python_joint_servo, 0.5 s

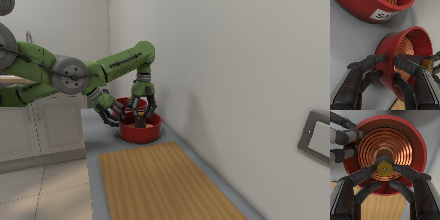R joints -33 46 6 54 130 134 150, 565 121 980, 0 0 -100, 97 24 0, 27, tips 18 -22 147, 18 21 147, -18 16 145, -18 -17 145. L joints -6 -26 20 117 20 -86 -171, 479 179 933, 62 2 -78, 73 -37 57, 4, tips 18 14 146, 18 -6 145, -18 -12 145, -18 6 146. Torso joints 792. Base. Camera 398 -603 1293, 32 88 -36, 94 -32 7
right.servo_j([-0.581, 0.797, 0.105, 0.943, 2.276, 2.337, 2.619])
right.gripper.move(0.027)
right.move_thumb(0.018, -0.022, 0.147)
right.move_index(0.018, 0.021, 0.147)
right.move_middle(-0.018, 0.016, 0.145)
right.move_ring(-0.018, -0.017, 0.145)
left.servo_j([-0.104, -0.456, 0.347, 2.041, 0.346, -1.501, -2.976])
left.gripper.move(0.004)
left.move_thumb(0.018, 0.014, 0.146)
left.move_index(0.018, -0.006, 0.145)
left.move_middle(-0.018, -0.012, 0.145)
left.move_ring(-0.018, 0.006, 0.146)
torso.move(0.792)
base.move(0.000, 0.000, 0.000)

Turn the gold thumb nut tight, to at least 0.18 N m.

right.servo_j([-0.580, 0.851, 0.119, 0.820, 2.334, 2.249, 1.952])
right.gripper.move(0.038)
right.move_thumb(0.018, -0.028, 0.147)
right.move_index(0.018, 0.028, 0.147)
right.move_middle(-0.018, 0.025, 0.146)
right.move_ring(-0.018, -0.024, 0.146)
left.servo_j([-0.101, -0.463, 0.342, 2.048, 0.343, -1.478, -2.985])
left.gripper.move(0.000)
left.move_thumb(0.019, 0.000, 0.140)
left.move_index(0.017, 0.014, 0.134)
left.move_middle(-0.019, 0.007, 0.135)
left.move_ring(-0.019, -0.013, 0.135)
